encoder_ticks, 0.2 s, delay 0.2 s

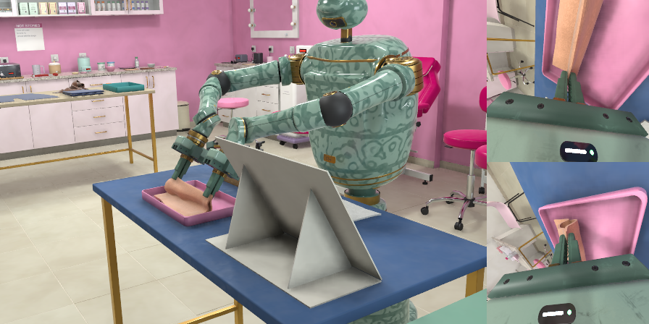R joints 92 34 -103 90 -149 66 -34, 641 -170 68, 58 3 -82, -82 3 -58, 4. L joints 89 13 -100 77 69 -78 11, 642 41 63, 58 1 -82, -82 0 -58, 4. Torso joints 289. Base. Camera 1339 1358 527, -51 -82 -24, -85 53 -3
3094,2435,876,3074,350,2798,1665,4,3062,2191,908,2925,2832,1165,2172,4,289,0,0,2048

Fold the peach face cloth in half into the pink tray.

3053,2464,855,3154,258,2815,1745,2,3025,2213,883,3011,2777,1135,2266,0,289,0,0,2048
